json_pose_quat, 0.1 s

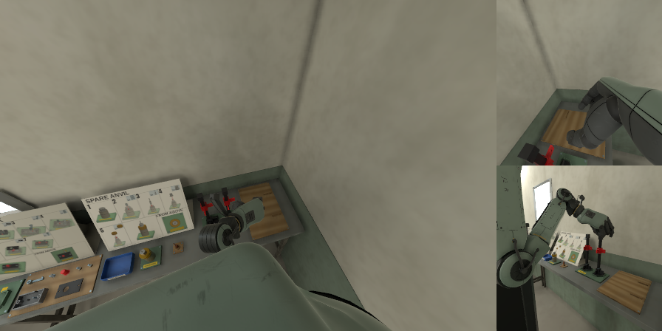R 191 390 300, 10 68 -73, 99 -16 -2, 34, tips 19 19 149, 19 93 150, 8 52 89, -14 48 80. Base. Head 67 48. Camera 62 71 901, 26 61 -74, 92 -40 0
{"arm": {"position": [0.191, 0.390, 0.300], "rotation": [0.244, -0.710, -0.600, -0.277], "gripper": 0.034, "thumb": [0.019, 0.019, 0.149], "index": [0.019, 0.093, 0.150], "middle": [0.008, 0.052, 0.089], "ring": [-0.014, 0.048, 0.080]}, "base": [0.000, 0.000, 0.000], "head": [1.163, 0.838]}

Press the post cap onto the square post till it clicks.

{"arm": {"position": [0.190, 0.391, 0.299], "rotation": [0.242, -0.711, -0.599, -0.277], "index": [0.019, 0.092, 0.150], "middle": [0.008, 0.052, 0.090]}}
